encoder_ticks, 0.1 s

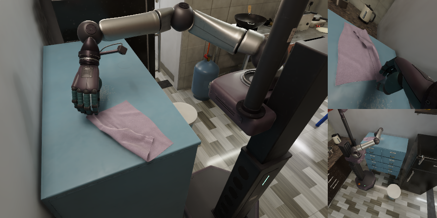R joints -38 78 82 59 -36 69 -72, 164 606 1147, -9 10 -99, -93 34 12, 27, tips 15 26 125, 21 68 126, 4 67 126, -12 68 122, -28 72 110. Torso joints 856. Camera -372 610 1575, 68 -32 -66, -41 -91 2
1618,2936,2984,2723,1638,2834,1224,27,15,26,125,21,68,126,4,67,126,-12,68,122,-28,72,110,856

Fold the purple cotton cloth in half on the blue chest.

1618,2948,2980,2730,1639,2820,1219,14,16,41,121,21,60,124,4,63,124,-12,64,122,-28,66,110,856
